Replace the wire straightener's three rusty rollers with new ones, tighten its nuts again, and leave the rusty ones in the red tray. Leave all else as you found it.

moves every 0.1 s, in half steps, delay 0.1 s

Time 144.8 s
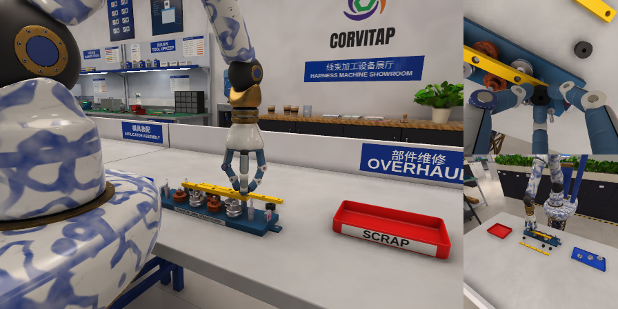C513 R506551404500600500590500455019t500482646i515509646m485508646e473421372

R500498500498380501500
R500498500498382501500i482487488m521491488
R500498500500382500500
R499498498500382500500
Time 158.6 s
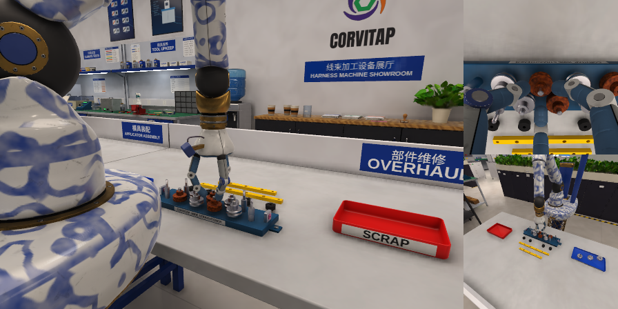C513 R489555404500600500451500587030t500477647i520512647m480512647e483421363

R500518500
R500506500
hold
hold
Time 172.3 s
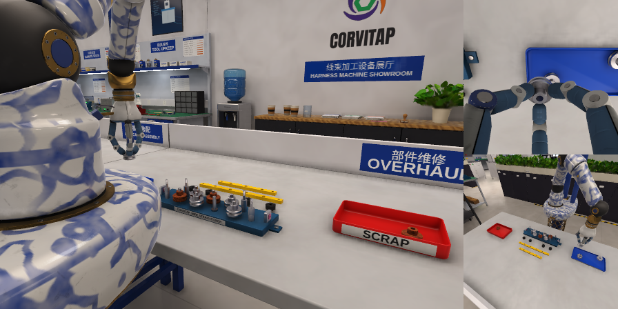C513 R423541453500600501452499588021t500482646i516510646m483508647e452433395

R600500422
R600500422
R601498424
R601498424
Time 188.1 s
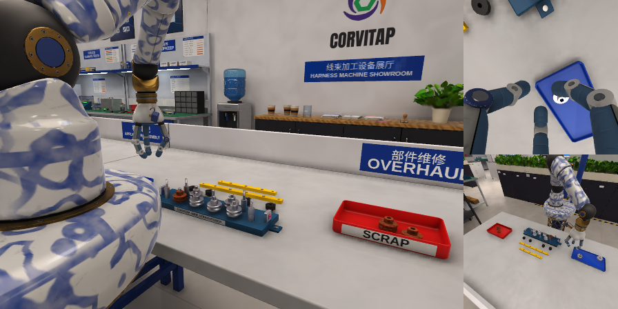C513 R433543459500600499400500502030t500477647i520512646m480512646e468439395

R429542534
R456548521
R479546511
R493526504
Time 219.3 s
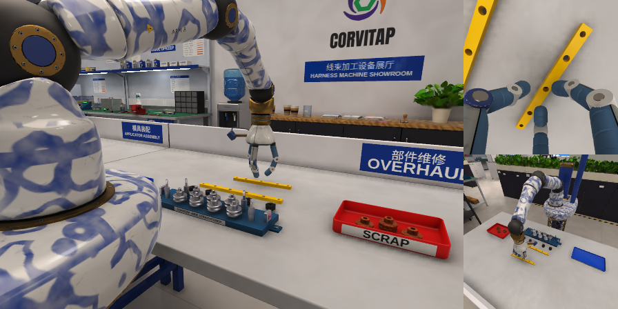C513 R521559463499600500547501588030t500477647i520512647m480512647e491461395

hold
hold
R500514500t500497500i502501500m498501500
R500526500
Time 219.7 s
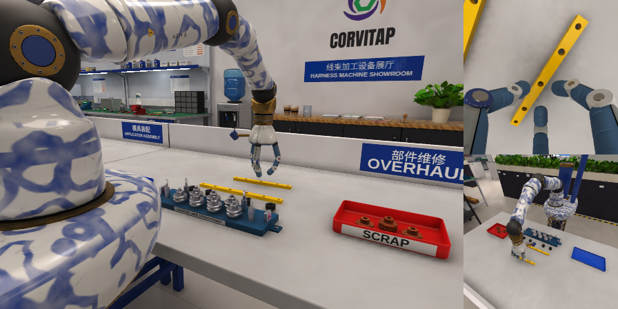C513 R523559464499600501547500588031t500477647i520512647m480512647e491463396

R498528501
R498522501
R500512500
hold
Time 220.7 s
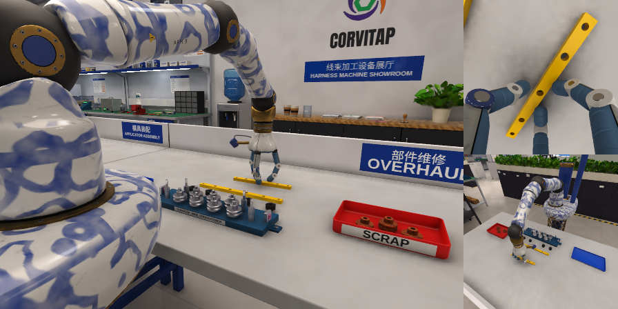C513 R523564464500600501547500588029t500478648i520511648m480512647e492467397

Rt500510498i493496499m506497499
Rt500510498i495497499
Rt500511497i496498499
Rt500511496i497497498m503497499
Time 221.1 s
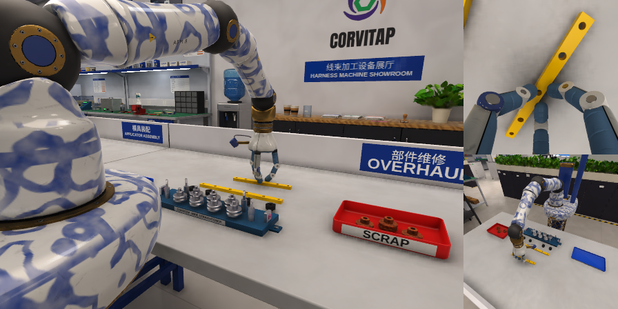C513 R523564464500600501547500588014t500488647i514509647m485509647e492467397

Rt500511496i497496498m503496499
Rt500512495i498494497m504493498
Rt500513494i498492497m504491497
Rt500514493i499490497m504488496
hold
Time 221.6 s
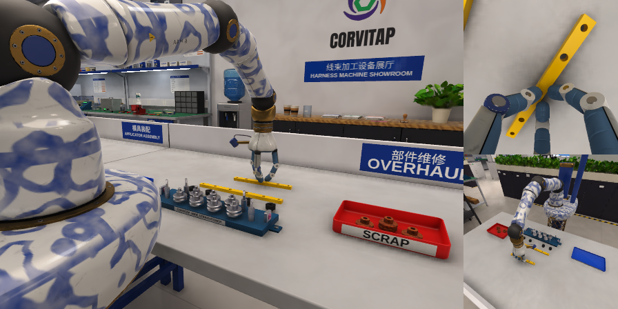C513 R523564464500600501547500588012t500493647i513511647m486511648e492467397

R500492500
R500478500
R500456500
R499440498
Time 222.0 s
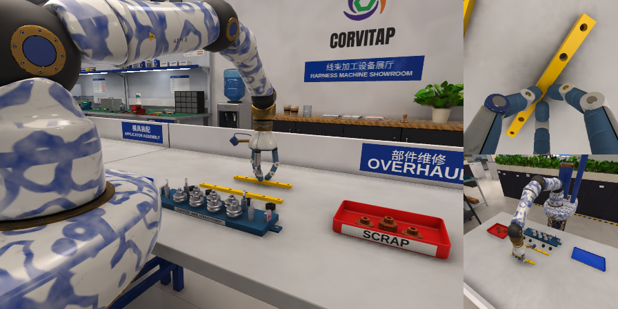C513 R523562464500600501547500588012t500492647i513510647m486510648e491466397

R495432492
R488434484500502500500
R475446464e496430464
R459458443498502501500
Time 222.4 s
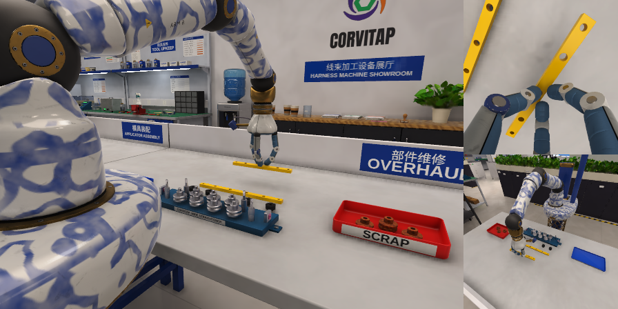C513 R521549462500600501547499588012t500492647i513510647m486510648e490455393

R446470423
R436482410498504501500
R433492405
R433498405
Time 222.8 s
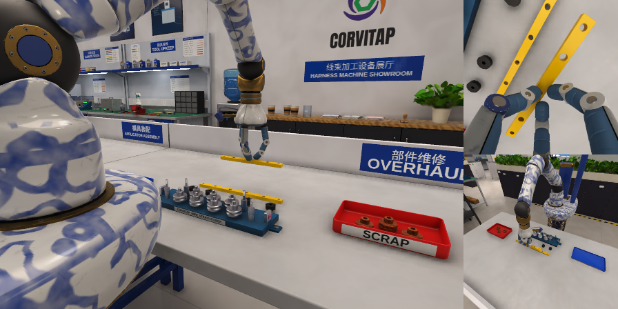C513 R510542447500600501548499587012t500492647i513510647m486510648e486436382

R433500405499502503500
R435502409499504503500
R442506421498504501500
R453510433
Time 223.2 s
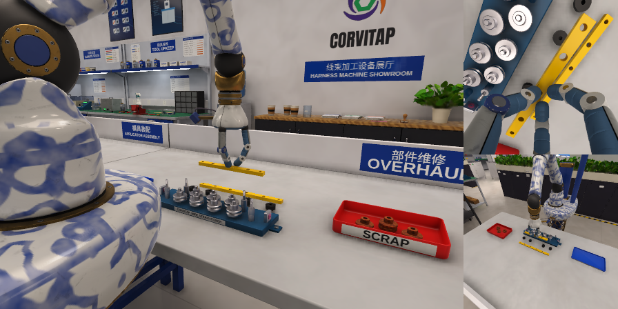C513 R496542427500600501550499587011t500492647i513510647m486510648e478422371

R466514450498502501500
R478514469498502501500
R489510486
hold
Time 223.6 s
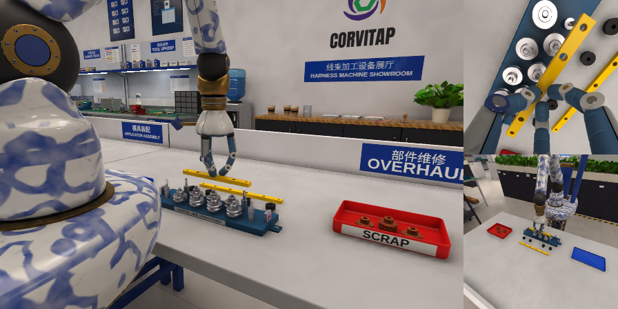C513 R488545416500600501551499586011t500492647i513510647m486510648e473418367

hold
hold
R500502500496502500500
R499506503494502502500
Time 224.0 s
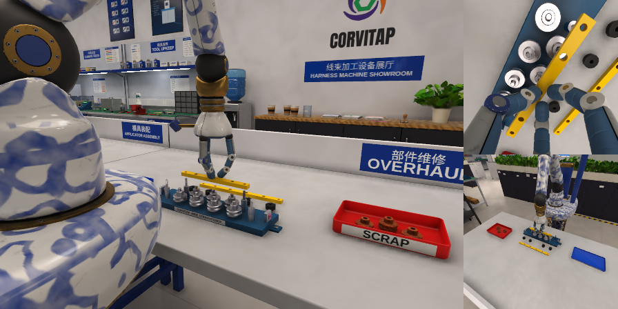C513 R488546415500600500552500586011t500492647i513510647m486510648e474418368

R499508503496500500500
R500508500
R500510500
R500510500
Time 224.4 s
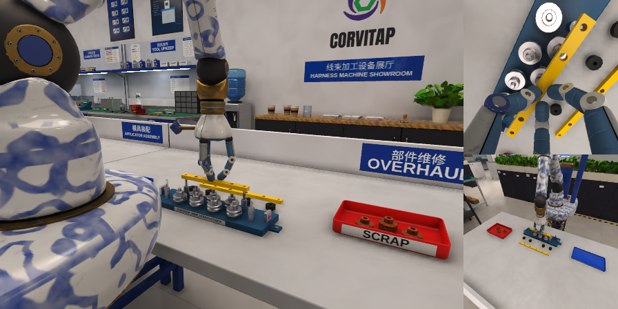C513 R488548415499600497552503585011t500492647i513510647m486510648e474420370

R500506500
hold
hold
R500504500
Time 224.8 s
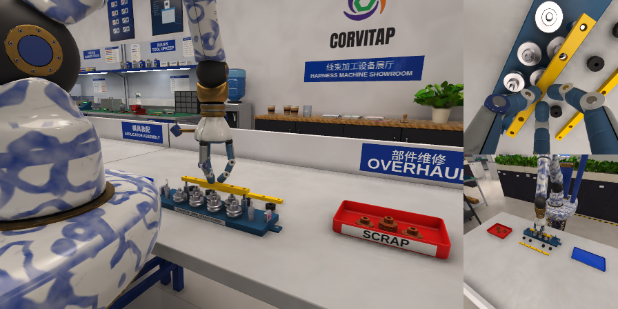C513 R488549415499600497552503585011t500492647i513510647m486510648e475421371

R500510500
R499516498503500501500
R501516497504500500500
R502512499504500500500
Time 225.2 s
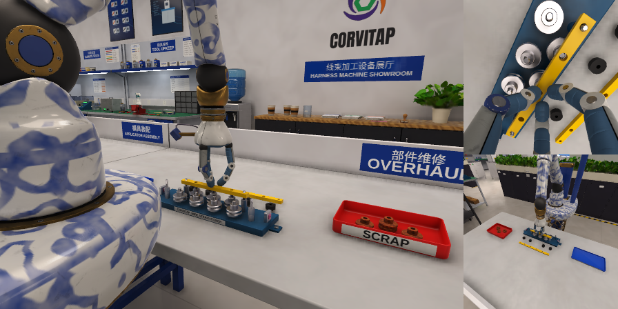C513 R488552415499600498552502585011t500492647i513510647m487510648e475421372

R500508500
hold
hold
R499502498500498500500t500511495i500498500m504494498
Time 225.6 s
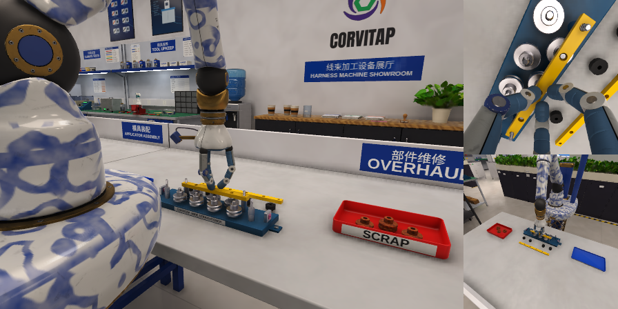C513 R488553415499600500552500585012t500492647i513510647m487510648e476422372

R500502500500496500500t500504498i500499500m501497499
R502502499500498500500t500499500i501500500m499500500
R502502499500502500500t500497501
R500500500500500500500t500496501i503500500m498501500
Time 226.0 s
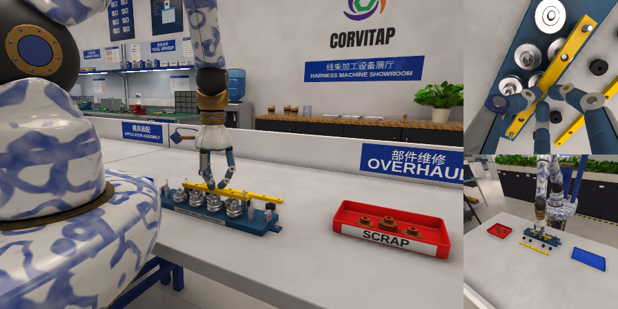C513 R488553415500600500551500586012t500492647i513511647m486511648e476422372

R500498500i503501500m497501500
R499488498t500491500i506503500m495502500
R500474500500498500500t500482499i509504500m491504499
R499464503500468500500i509504500m491503499
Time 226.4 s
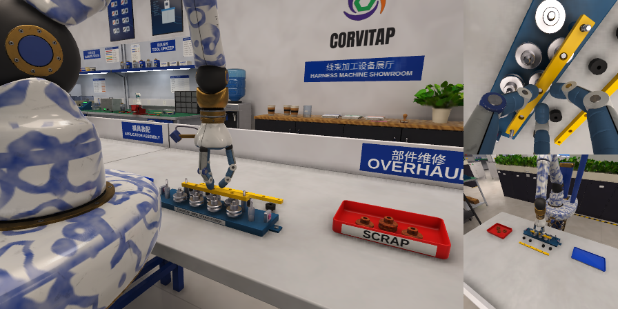C513 R488551415500600500551500586021t500486648i517512647m483512648e476422372

R497466507500434500500t500491499i506501499m495501499
R498472515500410500500i501499500m499499500
R497480528500396500500i499498500m501499500
R494488539500394500500i498499500e537516498
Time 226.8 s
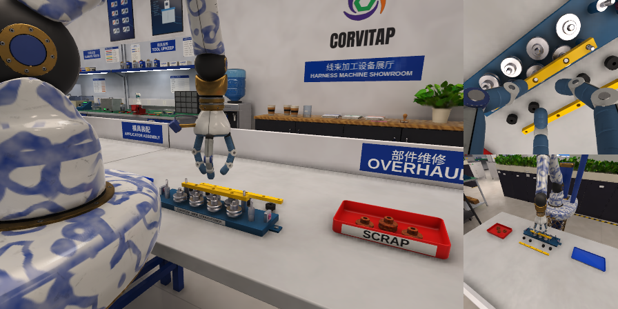C513 R487544418500600500500500600038t500474646i524514647m477513647e476419367

R491494546500392500500e539524506
R491498549501392502500
R490504551500392500500
R491512546500392500500
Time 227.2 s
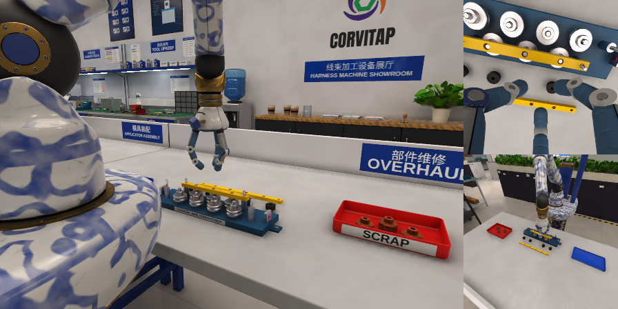C513 R485543428499600500427500569036t500474646i523513647m477513647e484424368

R491524539500398500500
R493542533502424499500
R495558529503452501500
R497558518500478500500
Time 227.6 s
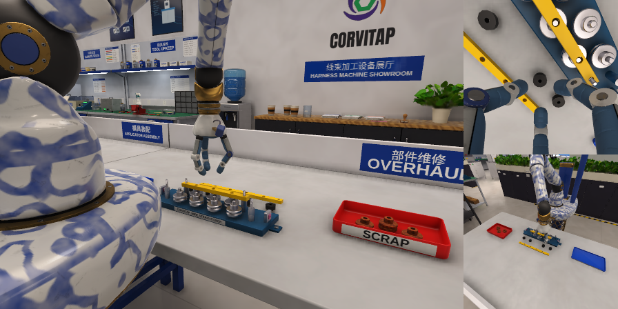C513 R484550436500600500401500510036t500474646i523513647m477513647e491433373

R500548507
R498528501502500499500
hold
hold
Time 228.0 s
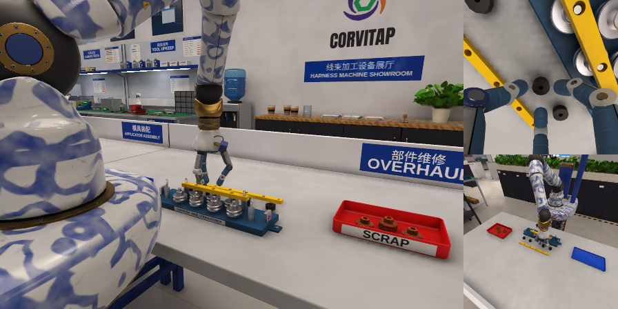C513 R483559438500600500400500504036t500474646i522513647m477513647e493440379

hold
R499514503
R499530503
R498532501
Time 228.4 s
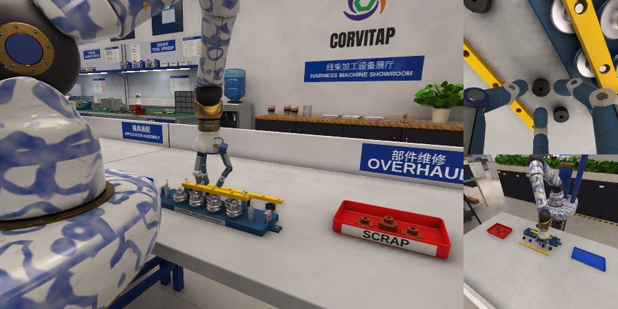C513 R483561438500600500400500505036t500474646i522513647m477513647e493441380

R500524500
R499514498
hold
hold
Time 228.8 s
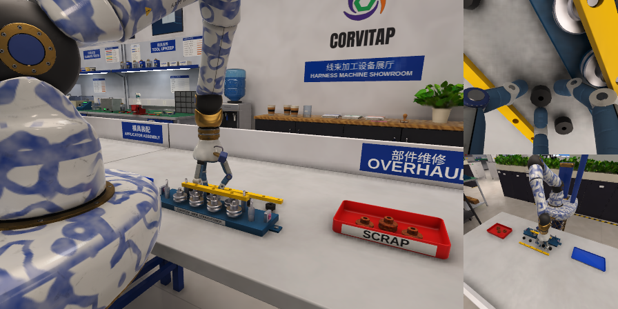C513 R483566438500600500400500505036t500474646i522513647m477513647e494444382

hold
R500500500500498500500t500504500i496497500m505497500
R501500502500496500500
R501498502500498500500t500504500i496497500
R500498500500502500500t500504500i496497500m505497500
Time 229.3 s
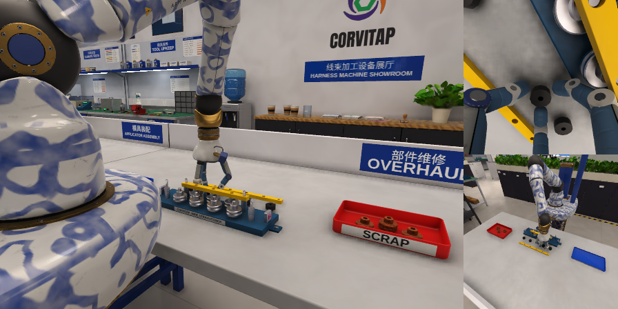C513 R483566438500600500400500503030t500477646i520512647m480511647e494444382

Rt500504500i496498500m505497500
R500500500500498500500t500504500i495498500m505497500
R500500500500498500500t500501500i499500499m502499499
R500498500500502500500t500506497i491495495m509495495
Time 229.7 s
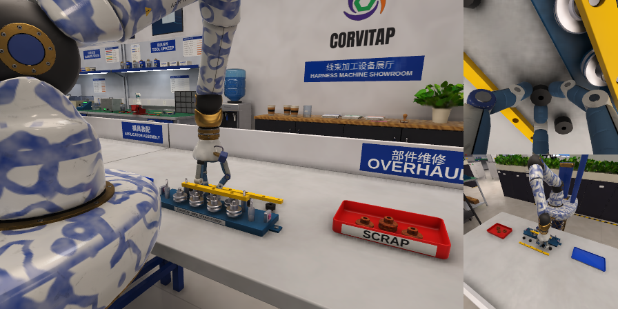C513 R483565438500600500400500503022t500480647i517509647m484509647e494444382

R500488500t500512494i484491490m516491490
R499476498500494500500t500516492i479488488m521488487
R498458497500456500500i480489489m520489488
R498444497500416500500t500514493
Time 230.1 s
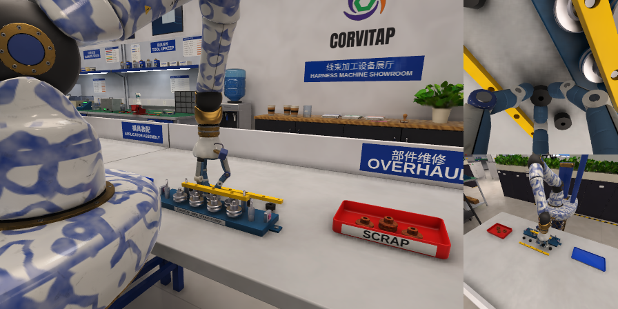C513 R483563438500600500400500502019t500482646i516509646m485508646e494442381

R490434492500396500500e526486455
R481434486498392501500e523484454
R473448477500390500500e517486460
R463466469500388500500
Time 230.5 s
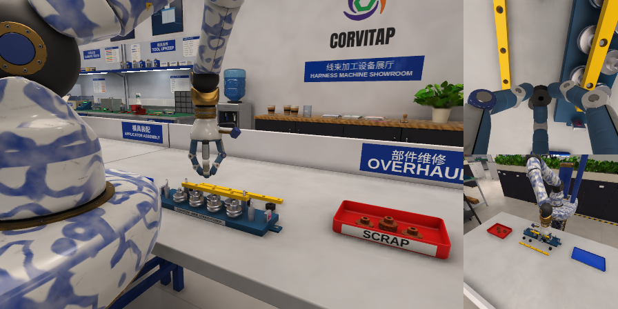C513 R481549436500600500422500437019t500482646i516509646m485508646e498438372

R456484464498388501500
R455498462498388501500
R463510469498388501500
R475512480500398500500
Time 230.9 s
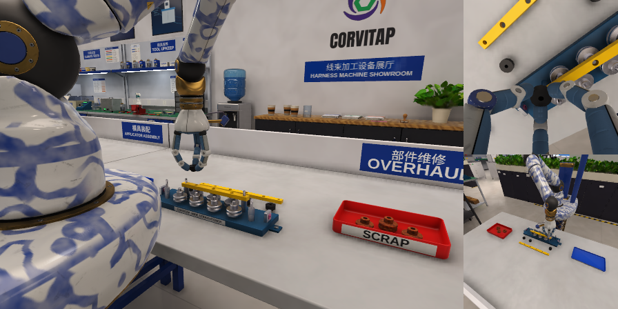C513 R472545429500600500496500400019t500482646i515509646m485508646e501437367

R486508490501436502500
hold
R500500500498498501500
hold
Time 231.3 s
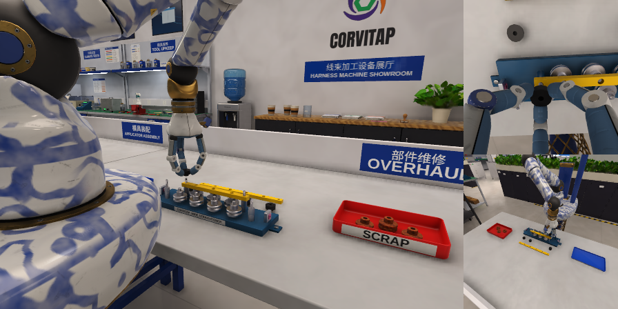C513 R469547426500600501543501410019t500482646i515509646m485508646e503440366

hold
R500504500
R500508500
R500510500
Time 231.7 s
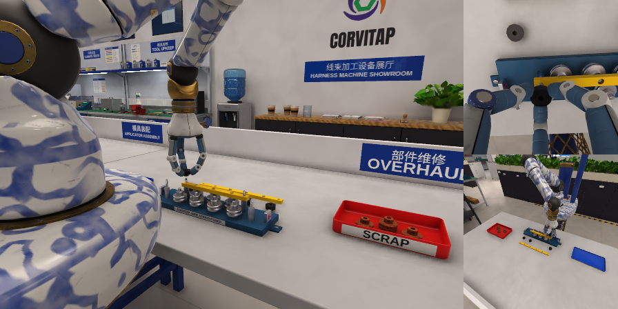C513 R469547426500600500543500410019t500482646i515509646m485508646e504441366

R499512498
R499516498
R500516500
Re506510501
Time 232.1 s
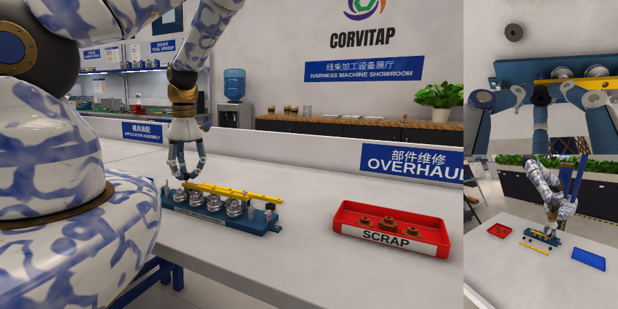C513 R469550426500600500543500410019t500482646i516509646m485508646e504442368

hold
hold
hold
R500502500500548500500
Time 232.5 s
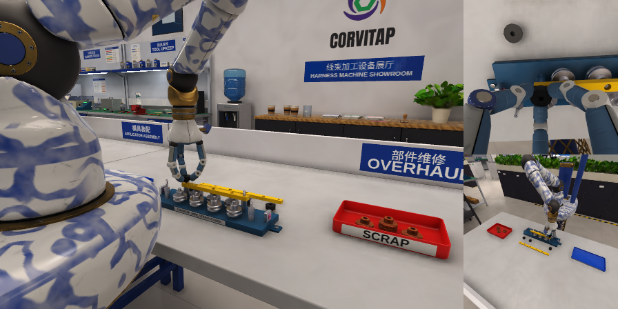C513 R469551426500600500543500410019t500482646i516509646m485508646e504443368

R500502500500596500500
R500502500500616500500
R502502499500618500500
R502502499500618500500e469474510
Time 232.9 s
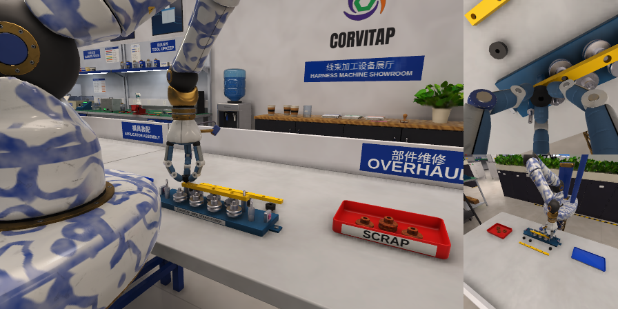C513 R469551426500600500489500401019t500482645i516507646m486509646e500438369

R500502500500618500500
R500502500500620500500
R500502500498618501500i479493489
R500502500498616501500
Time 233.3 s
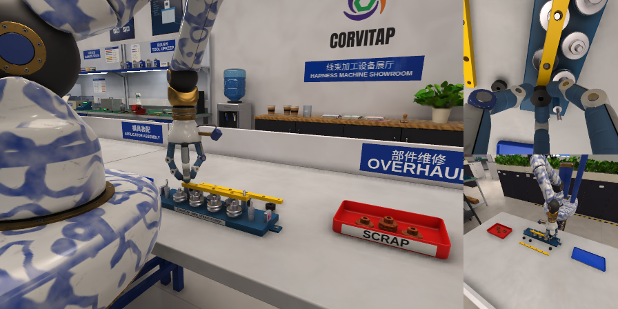C513 R469551426500600501416500445019t500482645i516506646m486510646e492432371

R499502498500618500500
R499502498499618498500
R499500498498616501500i479493489m518487488e465486513
R500500500500618500500
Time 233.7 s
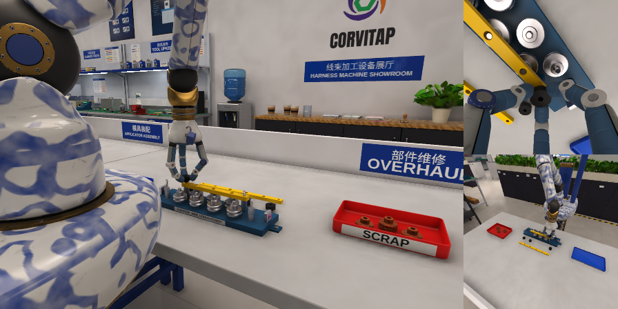C513 R469551426500600500404500529019t500482645i516507646m486509646e483427374

R500502500500618500500
R500500500500618500500
R500500500500616500500
R500500500500616500500i479494489m518487488
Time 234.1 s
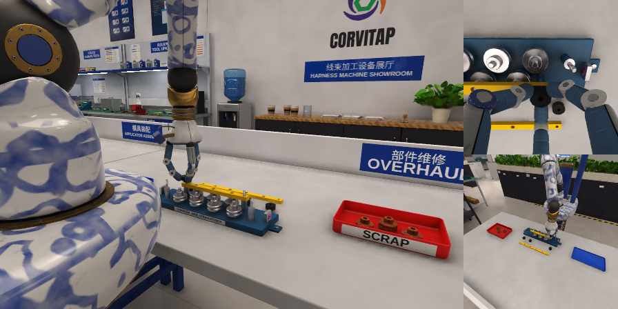C513 R469551426500600500461499592019t500482645i516507646m486509646e475424376

R500500500500616500500
R500500500500614500500
R500500500500616500500e472496508
R500500500500616500500
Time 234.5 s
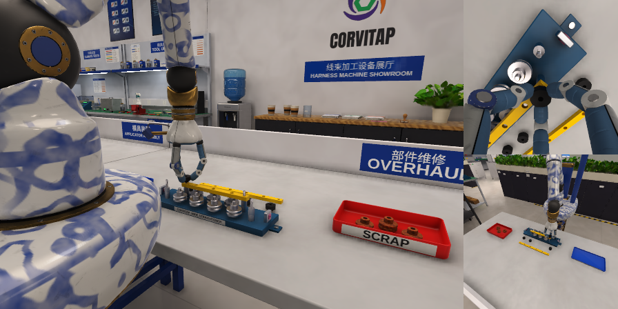C513 R469551426500600500545500589019t500482645i515508646m485509646e467422379

R500500500500616500500
R500500500500616500500
R500500500500616500500
R500500500500616500500
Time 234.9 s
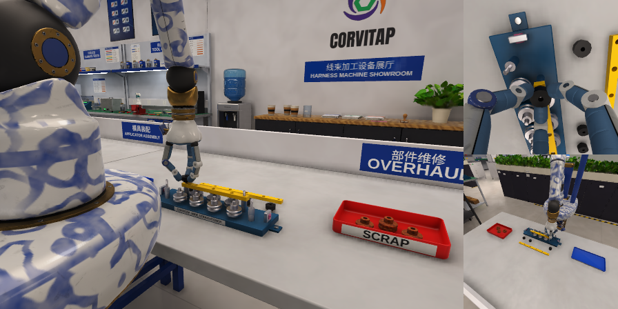C513 R468552426500600500597500522019t500482645i515508646m485509646e460422381

R499500498500616500500
R499500498500616500500
R499500498500614500500
R499500498500616500500
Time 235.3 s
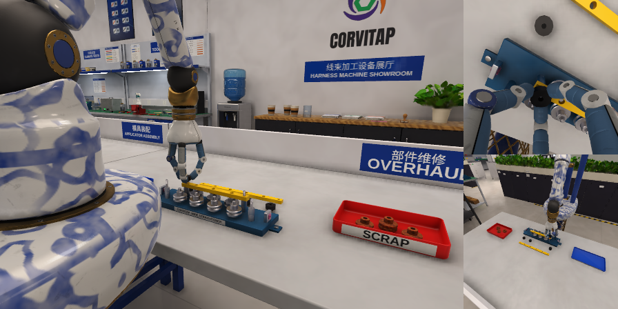C513 R468552426499600500580501440019t500482645i515508646m485509646e453422383

R499500498500616500500
R499500498500614500500e469506510
R500500500500608500500
R500500500500570500500
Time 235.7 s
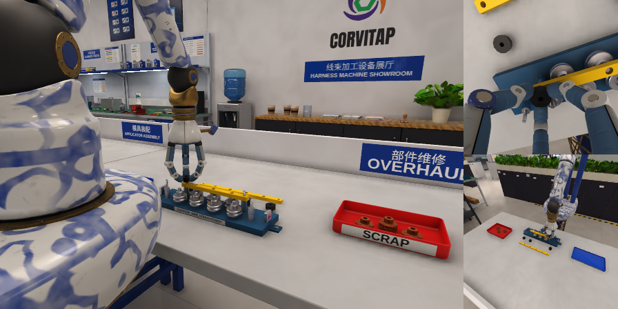C513 R468552426499600500506500400019t500482645i515508646m485509646e445423385

hold
hold
hold
R500498500500496500500t500507497i489497495m510493495
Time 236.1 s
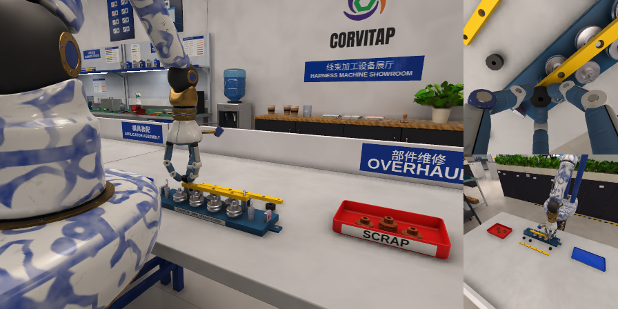C513 R468552426499600501475500403019t500482645i515508646m485509646e443423386

R500496500500494500500t500501500i499500500m501500500
R500496500500492500500t500499500i501500500m499500500
R500498500500482500500t500498500i501500500m499501500
R499498498500444500500t500498499i501501499m499501499
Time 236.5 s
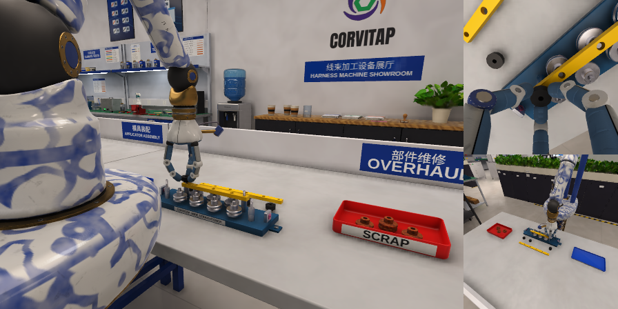C513 R468551426499600500479500402022t500481646i516509646m483510647e443423386

R500498500500404500500t500498499i501501499m499501499
R500498500500384500500
R500500500500382500500t500501500i501500500
R500500500500382500500t500501500
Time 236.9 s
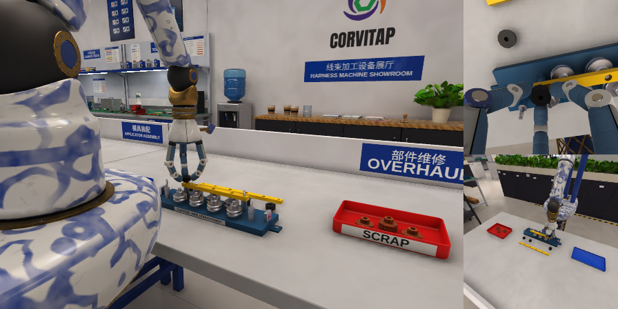C513 R468551426499600500540500408026t500478645i518510646m482510646e448422384

R500500500500382500500t500500501i501500500m498501500e541496486
R502500499500382500500t500498501i502501501
R502498499501384502500
R500498500501384502500m499501501
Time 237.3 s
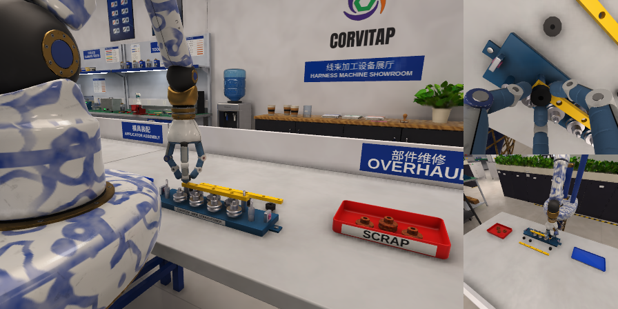C513 R469551426500600500596500473027t500479646i519510646m481511646e456422382

R500500500500382500500i501501500
R500500500500382500500t500499500
R500500500500382500500
R500500500500382500500
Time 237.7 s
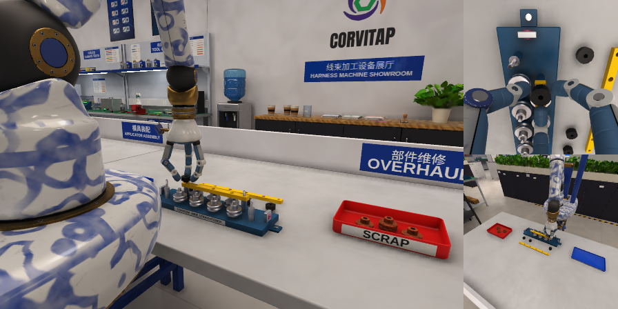C513 R469551426500600500582500558030t500477646i520511646m480512647e463422379

R500500500500382500500
R500500500500382500500
R499500498500384500500
R500500500500382500500e545512488
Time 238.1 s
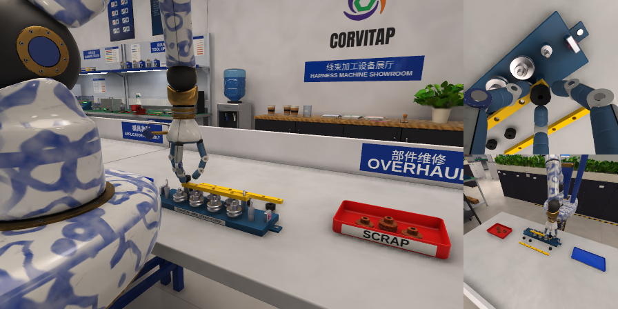C513 R469551426500600500506500600031t500477646i520512646m480512647e470423377

R500500500500382500500
R500500500498382501500
R500500500500382500500
R500500500500382500500
